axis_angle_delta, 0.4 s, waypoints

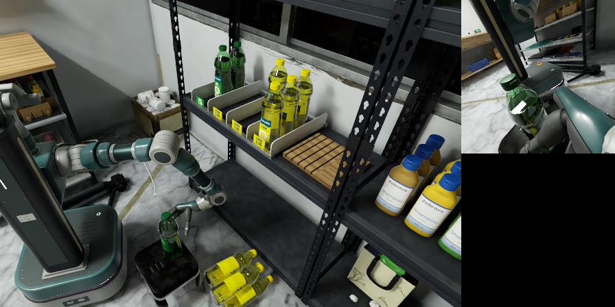R -137 -458 358, -58 58 -58, 70 71 0, 96, tips 15 -12 123, 21 104 125, 4 106 126, -13 107 122, -27 101 104. Base. Camera -889 -469 1360, 74 -22 -64, -27 -96 1

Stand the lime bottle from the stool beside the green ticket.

position: 0.1 0.3 0.0; rotation: 0.34 0.39 0.86 0.4; thumb: 0.0 0.0 0.0; index: 0.0 0.2 0.0; middle: 0.0 0.0 0.0; ring: 0.0 0.0 0.0; little: -0.1 0.3 -0.2
base: 0.0 0.0 0.0
